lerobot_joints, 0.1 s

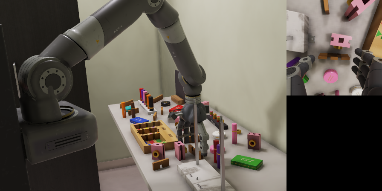R joints 1 54 12 94 -26 40 -68, 640 81 51, 1 1 -100, 23 97 2, 116, tips 0 -71 176, 30 69 178, 0 69 178, -30 69 178. Torso joints 824. Base. Camera -218 -913 593, 52 82 -24, 83 -55 -8
{"j1.pos": 1.3, "j2.pos": 53.6, "j3.pos": 12.0, "j4.pos": 93.5, "j5.pos": -26.1, "j6.pos": 39.6, "j7.pos": -68.1, "grip.pos": 76, "thumb_x.pos": 0.0, "thumb_y.pos": -70.6, "thumb_z.pos": 175.9, "index_x.pos": 30.3, "index_y.pos": 68.8, "index_z.pos": 178.3, "middle_x.pos": 0.0, "middle_y.pos": 68.8, "middle_z.pos": 178.3, "ring_x.pos": -30.3, "ring_y.pos": 68.8, "ring_z.pos": 178.3, "t1.pos": 824.4, "forward.pos": 0.0, "left.pos": 0.0, "turn_left.pos": 0.0}

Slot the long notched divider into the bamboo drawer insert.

{"j1.pos": 1.1, "j2.pos": 55.1, "j3.pos": 11.7, "j4.pos": 92.9, "j5.pos": -26.1, "j6.pos": 38.4, "j7.pos": -67.6, "grip.pos": 76, "thumb_x.pos": 0.0, "thumb_y.pos": -70.9, "thumb_z.pos": 175.6, "index_x.pos": 30.3, "index_y.pos": 68.6, "index_z.pos": 177.6, "middle_x.pos": 0.0, "middle_y.pos": 68.6, "middle_z.pos": 177.6, "ring_x.pos": -30.3, "ring_y.pos": 68.6, "ring_z.pos": 177.6, "t1.pos": 824.5, "forward.pos": 0.0, "left.pos": 0.0, "turn_left.pos": 0.0}
